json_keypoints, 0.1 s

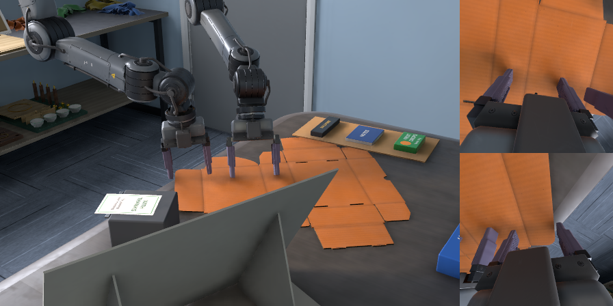R 459 -87 29, 5 6 -100, -61 -79 -8, 80. L 558 29 19, 33 -26 -91, -61 -79 0, 94. Base. Camera 1424 -807 631, -68 60 -42, 67 74 -3
{"right": {"points": [453.2, -95.1, 148.5, 489.8, -48.1, 33.0, 428.5, -126.7, 24.8]}, "left": {"points": [518.6, 59.4, 128.2, 523.7, -16.3, 19.2, 593.3, 73.6, 19.4]}, "base": [0.0, 0.0, 0.000]}

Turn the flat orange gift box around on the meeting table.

{"right": {"points": [451.8, -94.4, 136.6, 487.7, -48.1, 20.5, 426.3, -126.7, 13.3]}, "left": {"points": [511.3, 57.9, 116.0, 514.6, -17.3, 6.5, 584.4, 72.9, 6.1]}, "base": [0.1, 0.1, 0.000]}
